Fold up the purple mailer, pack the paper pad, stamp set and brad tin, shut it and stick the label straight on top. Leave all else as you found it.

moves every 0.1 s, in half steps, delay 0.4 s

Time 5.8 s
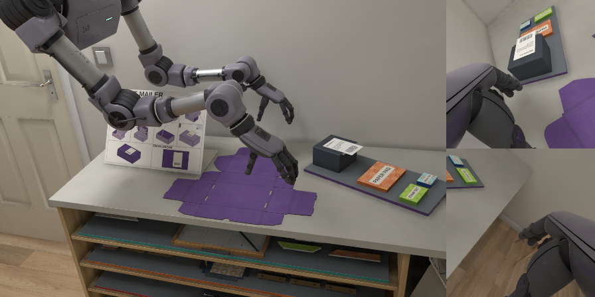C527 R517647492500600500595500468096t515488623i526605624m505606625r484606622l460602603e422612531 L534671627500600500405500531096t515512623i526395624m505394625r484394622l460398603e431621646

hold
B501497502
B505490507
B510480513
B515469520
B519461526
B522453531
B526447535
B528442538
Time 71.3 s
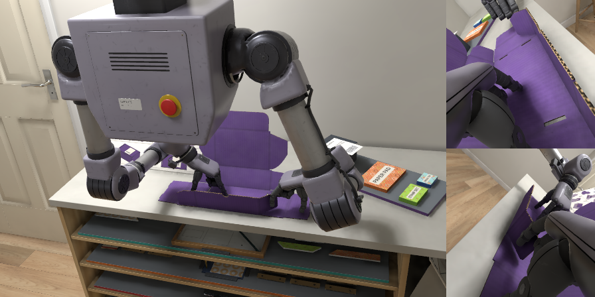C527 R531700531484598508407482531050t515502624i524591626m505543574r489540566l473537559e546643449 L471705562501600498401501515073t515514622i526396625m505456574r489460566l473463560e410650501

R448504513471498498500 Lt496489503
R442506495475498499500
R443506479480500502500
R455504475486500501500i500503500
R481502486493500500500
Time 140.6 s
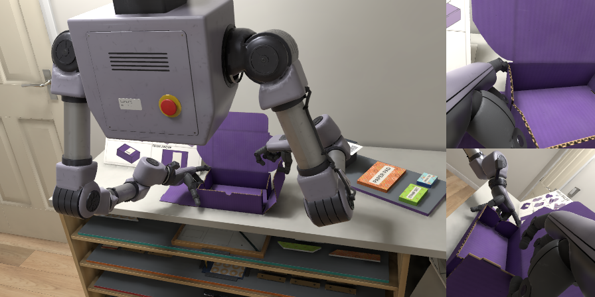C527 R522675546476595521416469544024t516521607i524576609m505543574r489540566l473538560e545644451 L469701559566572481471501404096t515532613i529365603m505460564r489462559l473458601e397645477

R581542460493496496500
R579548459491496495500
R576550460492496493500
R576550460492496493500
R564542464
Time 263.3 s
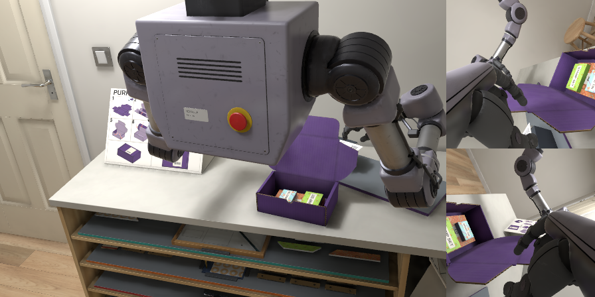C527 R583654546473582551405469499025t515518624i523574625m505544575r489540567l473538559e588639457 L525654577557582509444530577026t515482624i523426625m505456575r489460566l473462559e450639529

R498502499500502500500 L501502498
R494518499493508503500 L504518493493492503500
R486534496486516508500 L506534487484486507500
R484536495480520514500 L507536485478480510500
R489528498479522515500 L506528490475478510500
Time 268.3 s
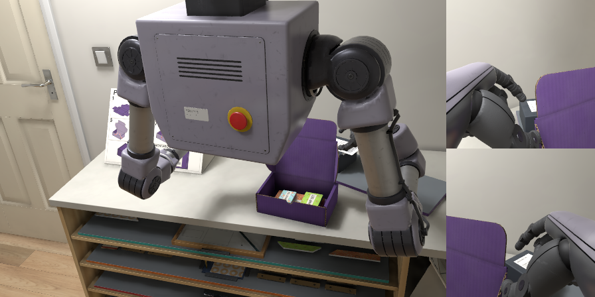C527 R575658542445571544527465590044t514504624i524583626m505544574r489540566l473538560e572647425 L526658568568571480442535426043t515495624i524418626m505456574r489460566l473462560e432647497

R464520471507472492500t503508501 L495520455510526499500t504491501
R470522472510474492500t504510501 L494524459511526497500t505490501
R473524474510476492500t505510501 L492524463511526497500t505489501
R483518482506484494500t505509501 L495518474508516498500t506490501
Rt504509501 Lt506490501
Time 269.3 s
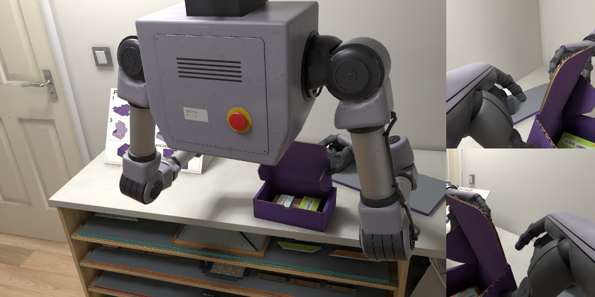C527 R562665531439575527490459591042t514507624i524583626m505544574r489540566l473538560e568648424 L524665551557575466420540456041t513493624i524418626m505456574r489460566l473462560e434648493

Rt504505501
Rt504505501 L503500499
hold
Lt505495501
Rt503504500
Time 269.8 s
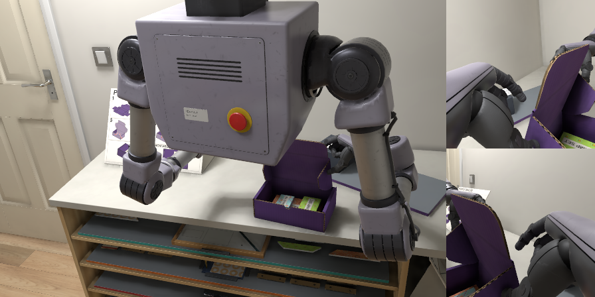C527 R562665531439575527490459591037t515511624i524583626m505544574r489540566l473538560e568648424 L524665551557575466420541456037t515489624i524418626m505456574r489460566l473462560e434648493

hold
Rt503503500
Lt504495500
hold
R497506498496502502500 L500506496495498501500
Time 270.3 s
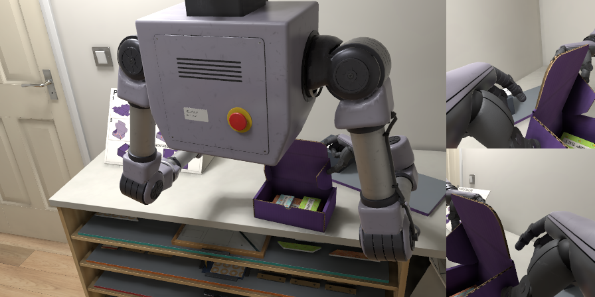C527 R562665531439575527490459591036t515512624i524583626m505544574r489540566l473538560e568648424 L524665551557575466420541456037t516489625i524418626m505456574r489460566l473462560e434648493

R494518491486500508500t503502500 L498516487486496508500
R490528485477500512500 L495528481477496512500t503496500
R490532485474500512500t502502500 L494534480473498514500
R489534487472498511500 L494536482475500515500t501499500
R490536489472494511500t500501500 L495536485476504516500
R492536490473492509500 L497536486476506516500t500501500
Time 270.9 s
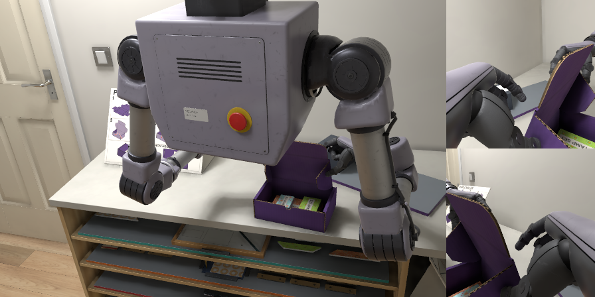C527 R561668529436574520491467594036t517512624i524583626m505544574r489540566l473538560e568648424 L523668548554574460419533451035t517487625i524418626m505456574r489460566l473462560e434648492

R492536490474490508500t499500500 L498536487478508517500t499502500
R491538492474488508500 L500536488479512515500
R489540495474486508500t499500500 L500538488478516517500t499501500
R492534498478482505500t499501500m500500502 L501532494483518516500t499501500
R497520501487476502500i500498500 L503518499491524511500
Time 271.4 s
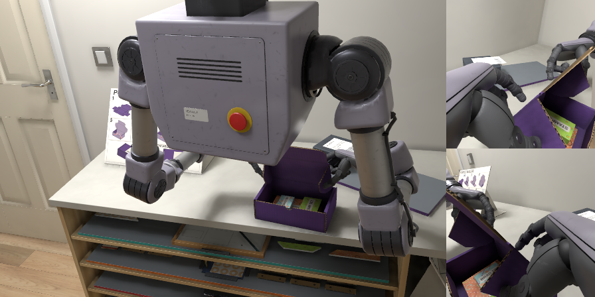C527 R558677525429570498488490599036t517512624i524583626m505544573r489540566l473538560e569648429 L522677543542570442414510450036t517488624i524418626m505456574r489460566l473462560e437648495

R502508504494472499500 L502508504499528506500
R506504506498470496500 L502504508502530504500t500498500
R505502508498470496500i500496500 L502502508502530504500
R505502508498470496500m500500499 L502502508501530503500i500502500
R502502508498474496500t502504500i500495499 L503502507501526503500
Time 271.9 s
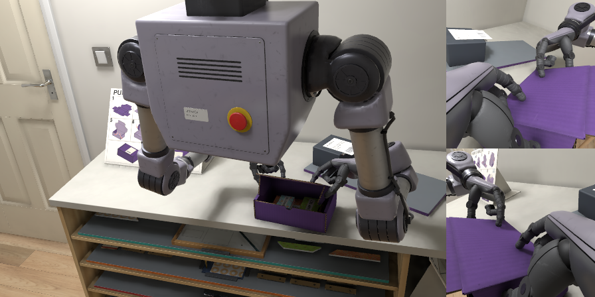C527 R557683524429565475470504595040t514509624i524585626m505544575r489540566l473538560e571648441 L522683542522566428406496467039t515490624i524417626m505456574r489460566l473462560e446648504

R501502503499484497500 L502500504
Ri500496500
Rt500501500i500496500
hold
Rt499500500i499495500
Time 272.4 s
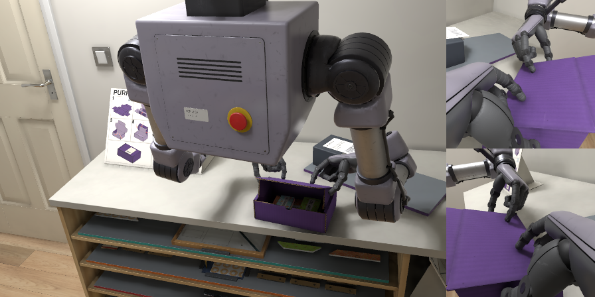C527 R559683526438567459449505586037t516511624i524583625m505544574r489540566l473538560e573645453 L522683545505567426401494489038t515489624i524417626m505456574r489460566l473462560e454646513

R503494495503504499500
R507472488513508501500t499500500
R510452480524514503500t500499500
R504444479530516504500i500502500
R496444479532516505500i500503500
R487444478534518506500i500503500
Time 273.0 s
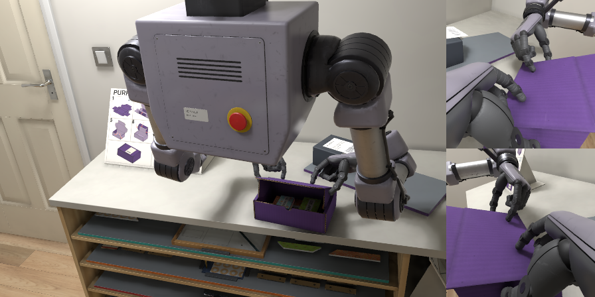C527 R559682525437567461451504587035t515511624i523580625m505544574r489540566l473538560e574646450 L522683544505567426401494488037t515489624i524418626m505456574r489460566l473462560e454646513

R480446476533518508500
R467448473533516508500
R458452472531516507500
R447456472534518506500
R437462473534518506500
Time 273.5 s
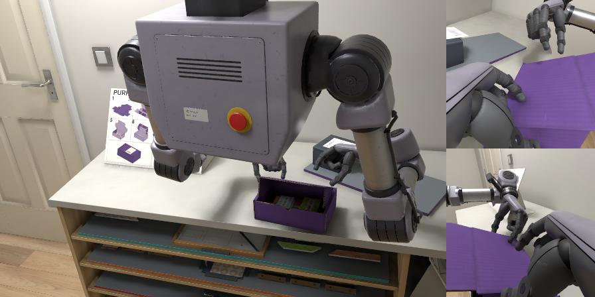C527 R558667521431572491464477590037t515511624i524582625m505544574r489540566l473538560e573647430 L522683544505567426401494488037t515489624i524418626m505456574r489460566l473462560e453646513

R424474475531516507500
R427494477523512505500
R452518478512508503500
R480536476 L503500502503504499500i500501500
R491552473 L513492513510508499500
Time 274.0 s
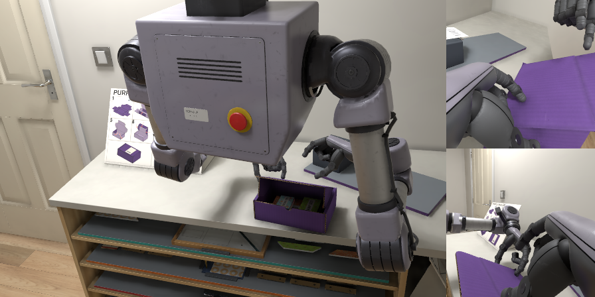C527 R545656515429567521479450584037t515511624i524582625m505544574r489540566l473538560e556646412 L522683544505567426401494488037t515489624i524418626m505456574r489460566l473462560e453646513

R490562475502500501500 L521484520518512497500
R489564479t499497500 L522484518525518497500
R492564483500502500500 L520492510530520497500
R495564485t499497500 L519496507531520495500i500499500
R496554491 L517498503529522494500
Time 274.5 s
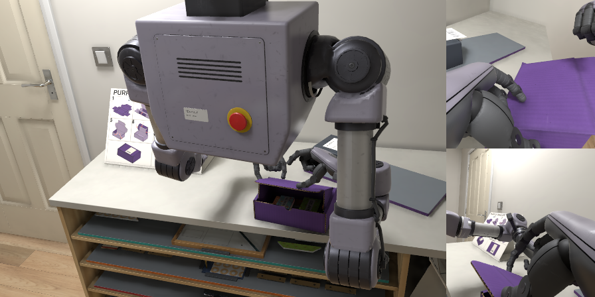C527 R536664509429563530484443581035t516512624i524582625m505544574r489540566l473538560e544644405 L523682546503570429400495492037t515489624i524418626m505456574r489460566l473462560e456645515

R498528496501500498500t499496500 L518498501529522494500
L518498501531520495500
L518500501530520497500
L521506501528520496500
L525514501525518497500
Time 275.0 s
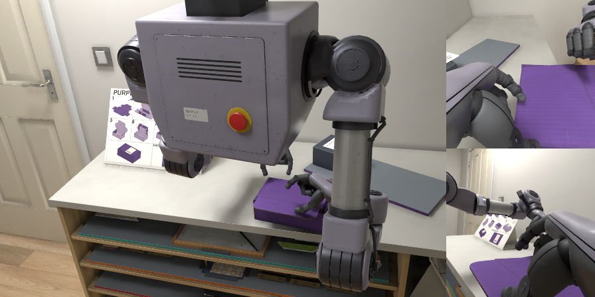C527 R534679505429563531485443580036t515511624i524582625m505544574r489540566l473538560e542644405 L528681549494586450401499510037t515489624i524417626m505456574r489460566l473462560e462645514

L522516499520514498500
L513510498
L504504500503502499500
hold
hold
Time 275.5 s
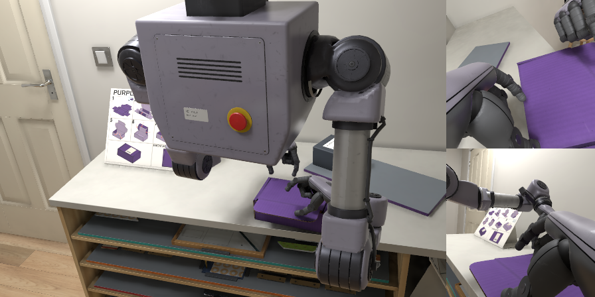C527 R534679505429563531484442580038t515510624i524582625m505544574r489540566l473538560e542644405 L533683550490596475404497527037t515489624i524417626m505456574r489460566l473462560e468645510

hold
L503508499
L505516499500502500500
L504518500
R500504500 L502514501
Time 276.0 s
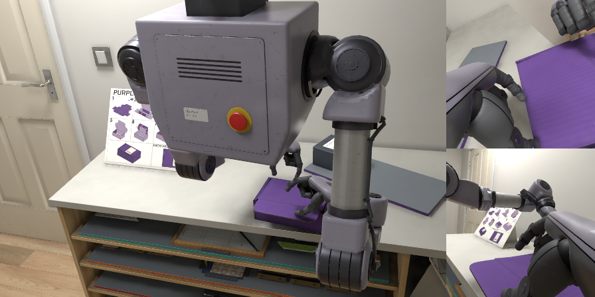C527 R534679505429563531484442580038t515510624i524582625m505544574r489540566l473538560e542644405 L534684551490597478404497529037t515489624i524417626m505456574r489460566l473462560e468645510

R500516500500502500500 L498508499
R501530498500504500500 Lt499500500
R502536504500504500500 L497508498
R505534510501504498500
R508522521501504498500
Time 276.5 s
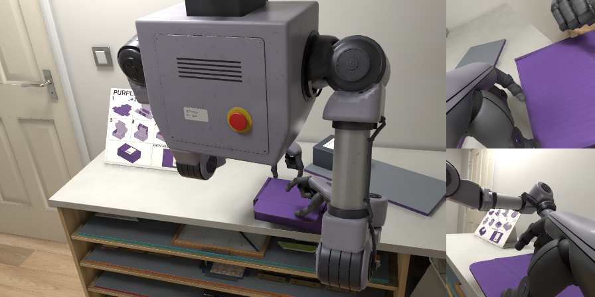C527 R534680505429563532485443580038t515510624i524582625m505544574r489540566l473538560e542644405 L535687551490597478404497529038t516490624i524417626m505456574r489460566l473462560e469645510

R509508527499504497500 Lt498500500
R509490527t495500500
R508474521499502495500 Li500501500
R508466517497500493500t493504500
R507464516496500495500t494504500
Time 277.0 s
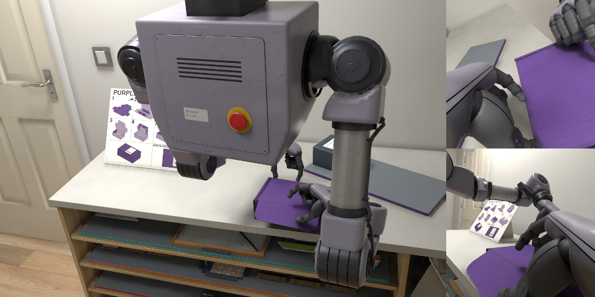C527 R536687509431564534487443581042t519506624i524582625m505544574r489540566l473538560e542645409 L535687551490597478404497529038t516489624i524417625m505456574r489460566l473462560e469645510

R506464518496500495500t495503500
R503466514494500494500t499502500
R502478508496500495500t501501500 Lt498500500
R501492503
Rt502500500 Li500500501
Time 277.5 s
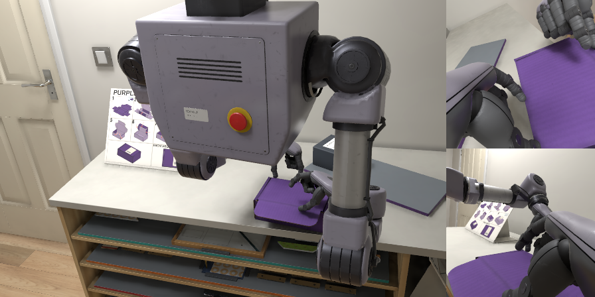C527 R538679514434568532485447583038t512510624i524582625m505544574r489540566l473538560e544646409 L535687551490597478404497529038t515490624i524417625m505456574r489460566l473462560e469645510

Rt502499500
R499498497501498498500t502497500i500502500
R494490491508492495500t501494500i501506500
R490480482512484491500t501491500i501509500
R487478476515480490500t500490500i501510500
R484480472515478490500t500489500i501510500
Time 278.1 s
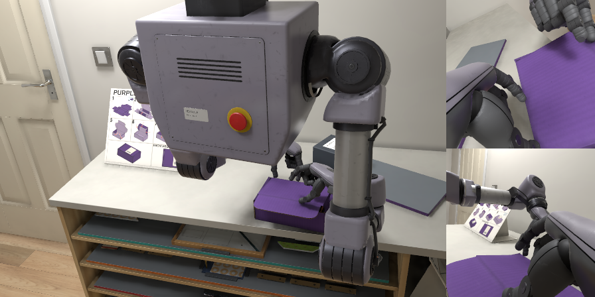C527 R538676515435570530484449584037t514511624i524582625m505544574r489540566l473538560e544646410 L535687551491597478404497529038t514490624i524418626m505456574r489460566l473462560e469645510

R482486468517478492500t500489499i501510500 Li500500499
R481492465517480492500t500490498i501510499 Lt500499500
R479496461515480490500
R477500460516480489500
R478504463517480492500
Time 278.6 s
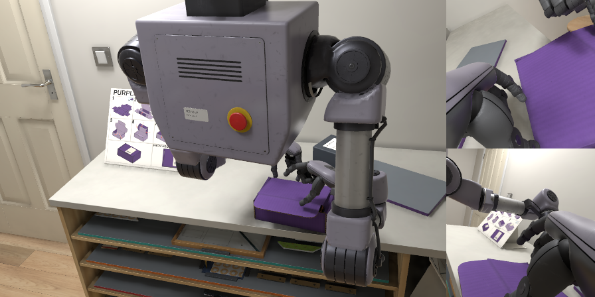C527 R535671509437572529467441574059t515496625i525597626m505544574r489540566l473538560e545645407 L535687551491597477404498529038t514490624i524418626m505456574r489460566l473462560e469645510

R479508466517480492500t500499500
R479514469515478490500
R481518474515478490500 Li500501501
R483522490515478490500 Lt501500501
R486524501515480490500
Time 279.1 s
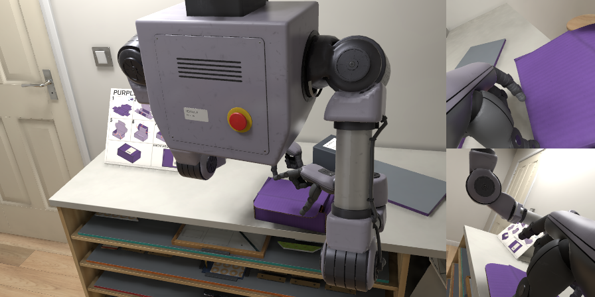C527 R530671500438573529450434556071t515488623i526605625m505544574r489540566l473538560e543643403 L535687551490597478404497529038t514490624i524417625m505456574r489460566l473462560e469645510

R491516504509488494500 L497508498500500500500t501499500
hold
R501500498500500500500
hold
hold
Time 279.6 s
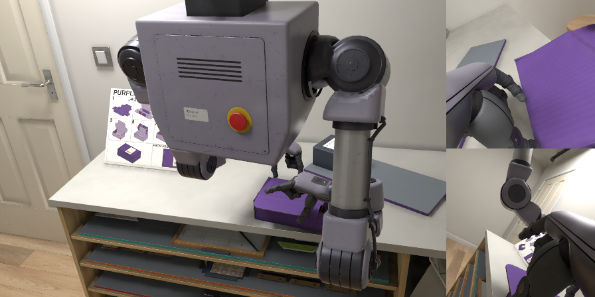C527 R526676496439574528435433536072t515488623i526605625m505544574r489540566l473538560e542644407 L535687551490597478405497530038t515490625i524418626m505456574r489460566l473462560e469645510

hold
Li500500499
hold
hold
hold
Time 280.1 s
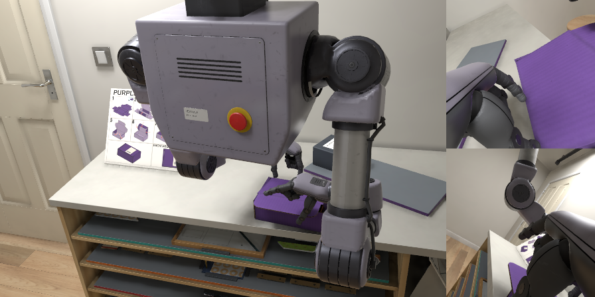C527 R526676496439574528435433536072t515488623i526605625m505544574r489540566l473538560e542645407 L535687551491597478405497530038t515490624i524418626m505456574r489460566l473462560e469645511

hold
Li500500501
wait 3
Li500499500
hold
hold
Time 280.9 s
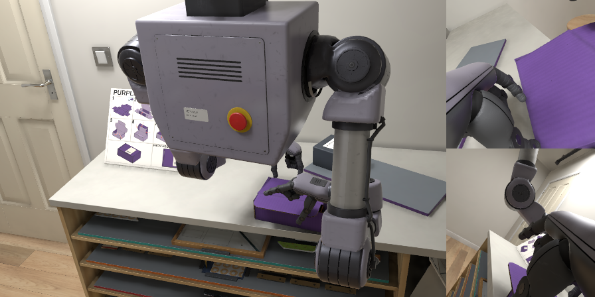C527 R526676496439574528435433536072t515488623i526605625m505544574r489540566l473538560e542644407 L535687551490597478404497529037t515489624i524418626m505456574r489460566l473462560e469645511

hold
Li500499500
hold
Lt499499500
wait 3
Li500498500
hold
hold
R493498508 L499510495
R489498514 L499512495
R491498515
R495498511
R501498510
R504500509 L496514495
R506500513
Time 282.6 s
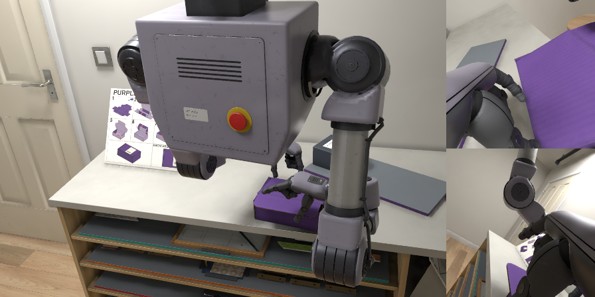C527 R524676499439574528435433536072t515488623i526605625m505544574r489540566l473538560e540645409 L535687551490597478404497529038t515490624i524418626m505456574r489460566l473462560e469645510

R508500517501502498500 Lt499498500
R509500520504504498500t495501500 Li500497500
R510500522507504497500t493502500 L497512493
R510500525509504496500t491503501 L495512492
R512500526510504495500t489504501 L495512492
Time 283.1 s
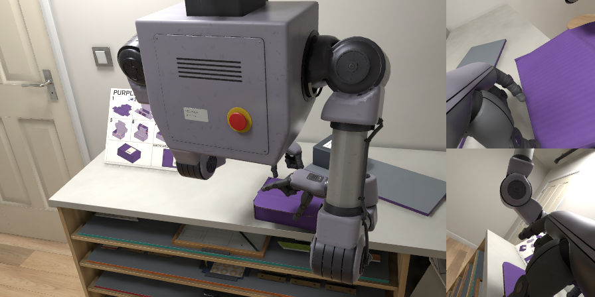C527 R525676502439574528435433537073t521486623i526605625m505544574r489540566l473538560e541646412 L535687551490597478404497529038t515490624i524418625m505456574r489460566l473462560e469645511

R511500528510506495500t488505501
R509500527509504496500t488507501 L494512491t502497500
R506500518507502497500t490506501 L495512492t502497500i500499501
Rt493506500
Lt503498500
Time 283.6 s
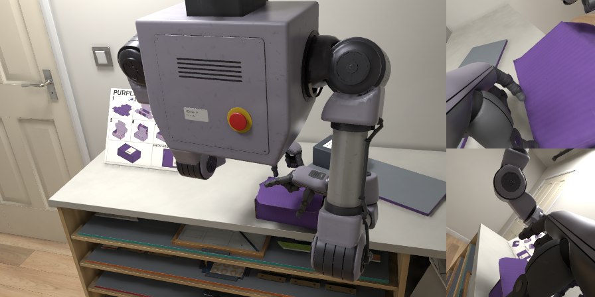C527 R528676507444575536435433537074t518485622i526605625m505544574r489540566l473538560e541646414 L535686552491597478404498529038t513490624i524417625m505456574r489460566l473462560e469645511

Rt497504500
Rt498503500
Rt499504501 Li500499500
Rt499503500
Rt500502501
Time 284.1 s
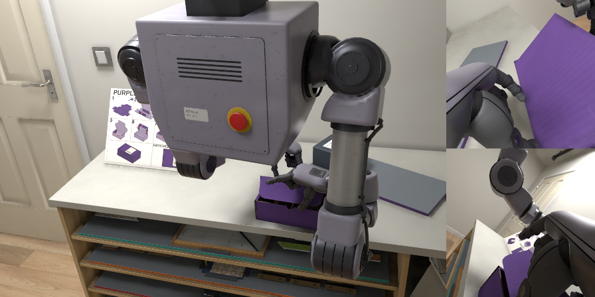C527 R529676510445574538435433537069t512490622i526605625m505544574r489540566l473538560e542647415 L536686552492597478404499529037t515489624i524417626m505456574r489460566l473462560e469645511

hold
Rt500502501 Lt503499500
Rt500502500
Rt500502500
Li500500501
Rt499502501
hold
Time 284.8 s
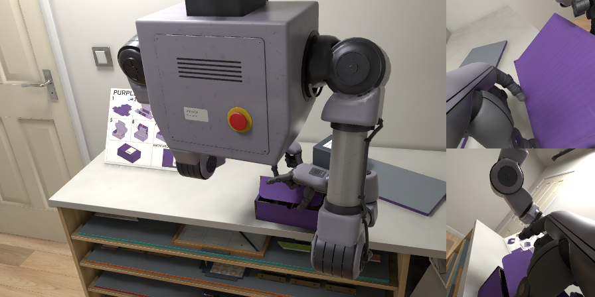C527 R529676510445574538435433536069t514490623i526605625m505544574r489540566l473538560e542647415 L535686552491597478404498530037t515489624i524417626m505456574r489460566l473462560e469645511

hold
Rt499502500
Li500500499
hold
Lt501499501
Li500501500
Rt498501500
